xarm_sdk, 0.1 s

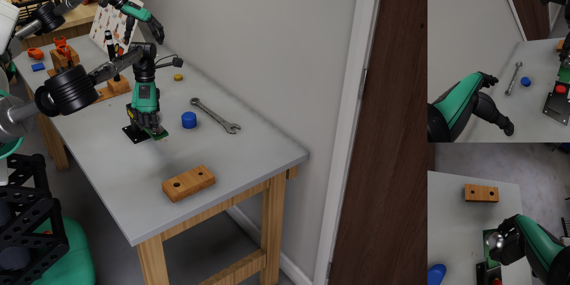R 547 -144 162, 20 37 -91, -44 -79 -42, 41, tips 16 19 124, 21 75 126, 3 75 125, -12 69 121, -27 71 109. L 601 115 303, 0 0 -100, -90 43 0, 96, tips 15 12 123, 21 -106 124, 4 -106 125, -13 -107 122, -28 -104 102. Base. Camera 286 -1305 946, 29 74 -61, 92 -39 -4
right.set_servo_cartesian([546.5, -144.2, 162.1, -155.1, 0.5, -28.7])
right.set_gripper_position(360)
right.move_thumb(15.8, 19.2, 124.4)
right.move_index(20.5, 75.3, 125.7)
right.move_middle(3.4, 74.5, 125.4)
right.move_ring(-12.4, 69.2, 121.3)
right.move_little(-27.1, 71.0, 109.0)
left.set_servo_cartesian([600.8, 114.9, 302.6, -179.9, -0.2, -115.5])
left.set_gripper_position(850)
left.move_thumb(15.1, 12.0, 123.1)
left.move_index(21.1, -105.7, 124.2)
left.move_middle(4.0, -106.2, 125.3)
left.move_ring(-12.5, -106.9, 121.6)
left.move_little(-28.1, -104.4, 102.2)
base.move(0.0, 0.0, 0.0)

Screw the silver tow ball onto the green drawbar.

right.set_servo_cartesian([548.2, -143.6, 161.6, -155.1, 0.5, -22.7])
right.set_gripper_position(375)
right.move_thumb(15.8, 18.6, 124.3)
right.move_index(20.7, 75.9, 125.5)
right.move_middle(3.7, 75.2, 125.2)
right.move_ring(-12.4, 71.2, 121.3)
right.move_little(-27.1, 73.0, 108.9)
left.set_servo_cartesian([601.2, 114.9, 302.2, -179.9, -0.3, -115.5])
